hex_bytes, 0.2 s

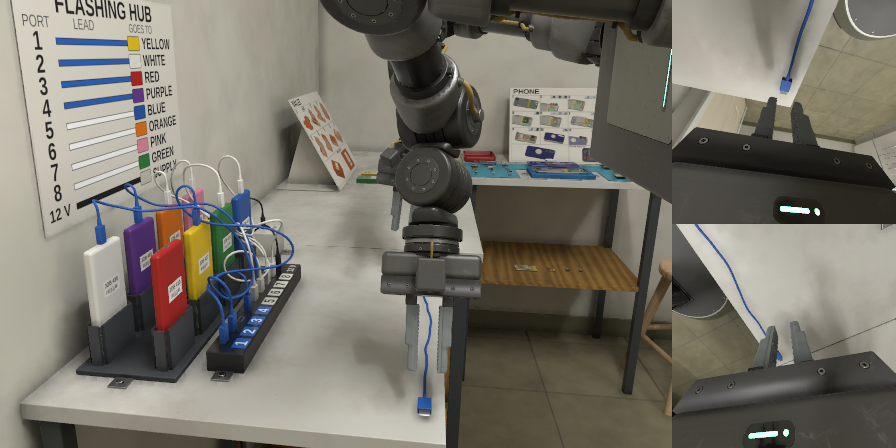R 124 305 1055, -9 100 -1, -93 -8 36, 19. L 103 336 607, -7 91 -41, 99 0 -16, 22. Base. Camera 394, 0 28 96, 100 0 0

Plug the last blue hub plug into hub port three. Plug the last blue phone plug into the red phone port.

6BB78386682965C740D31800800800800800800CD4800800800
